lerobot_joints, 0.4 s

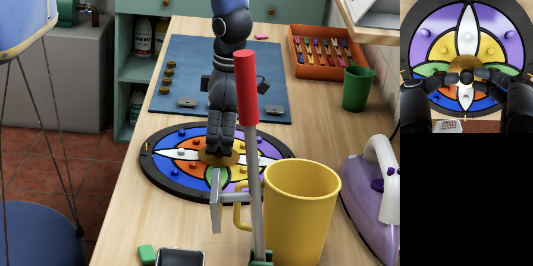R joints 122 49 -135 107 -66 14 -132, 730 -394 877, -1 0 -100, 9 -100 0, 25, tips 0 -25 158, 15 23 159, -15 23 159. Torso joints 613. Base. Camera 869 -1579 1522, -14 88 -46, 98 19 7
{"j1.pos": 121.7, "j2.pos": 48.7, "j3.pos": -134.7, "j4.pos": 107.2, "j5.pos": -65.6, "j6.pos": 13.7, "j7.pos": -132.1, "grip.pos": 16, "thumb_x.pos": 0.0, "thumb_y.pos": -24.5, "thumb_z.pos": 157.9, "index_x.pos": 15.2, "index_y.pos": 23.0, "index_z.pos": 159.5, "middle_x.pos": -15.2, "middle_y.pos": 23.2, "middle_z.pos": 159.4, "t1.pos": 612.9, "forward.pos": 0.0, "left.pos": 0.0, "turn_left.pos": 0.0}

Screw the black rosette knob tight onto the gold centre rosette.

{"j1.pos": 121.7, "j2.pos": 49.0, "j3.pos": -134.5, "j4.pos": 107.2, "j5.pos": -65.8, "j6.pos": 13.8, "j7.pos": -157.3, "grip.pos": 2, "thumb_x.pos": 0.0, "thumb_y.pos": -11.3, "thumb_z.pos": 151.8, "index_x.pos": 15.2, "index_y.pos": 12.4, "index_z.pos": 155.2, "middle_x.pos": -15.2, "middle_y.pos": 12.6, "middle_z.pos": 155.3, "t1.pos": 612.3, "forward.pos": 0.0, "left.pos": 0.0, "turn_left.pos": 0.0}
